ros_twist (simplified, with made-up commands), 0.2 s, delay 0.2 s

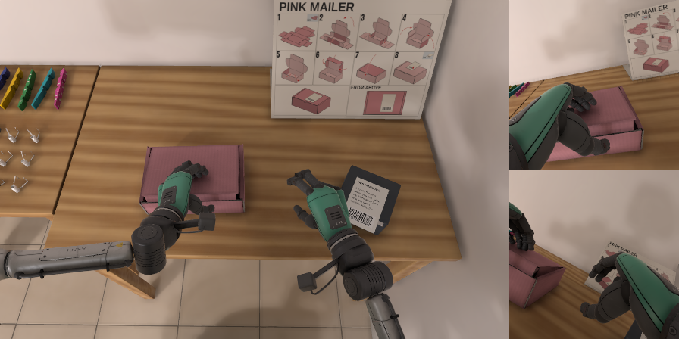R 533 -229 122, 60 38 -71, 72 13 68, 46, tips 15 16 125, 24 77 126, 6 77 126, -10 40 66, -21 39 60. L 555 -33 103, 36 -39 -85, -93 -25 -28, 66, tips 15 -7 125, 21 -87 125, 4 -87 125, -12 -90 122, -27 -90 109. Base. Camera 228 -143 781, 49 0 -87, 0 -100 0

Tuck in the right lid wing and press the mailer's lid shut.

right_twist: {linear: {x: -0.131, y: -0.218, z: 0.013}, angular: {x: -0.33, y: 0.01, z: -1.03}}
right_gripper: {position: 0.046}
right_thumb: {thumb_x: 0.000, thumb_y: 0.000, thumb_z: 0.000}
right_index: {index_x: 0.000, index_y: 0.000, index_z: 0.000}
right_middle: {middle_x: 0.000, middle_y: 0.000, middle_z: 0.000}
right_ring: {ring_x: 0.000, ring_y: 0.000, ring_z: 0.000}
right_little: {little_x: 0.000, little_y: 0.000, little_z: 0.000}
left_twist: {linear: {x: -0.003, y: 0.000, z: -0.047}, angular: {x: -0.01, y: 0.04, z: 0.00}}
left_gripper: {position: 0.065}
left_thumb: {thumb_x: 0.000, thumb_y: 0.000, thumb_z: 0.000}
left_index: {index_x: 0.000, index_y: 0.000, index_z: 0.000}
left_middle: {middle_x: 0.000, middle_y: 0.000, middle_z: 0.000}
left_ring: {ring_x: 0.000, ring_y: 0.000, ring_z: 0.000}
left_little: {little_x: 0.000, little_y: 0.000, little_z: 0.000}
cmd_vel: {linear: {x: 0.000, y: 0.000}, angular: {z: 0.00}}
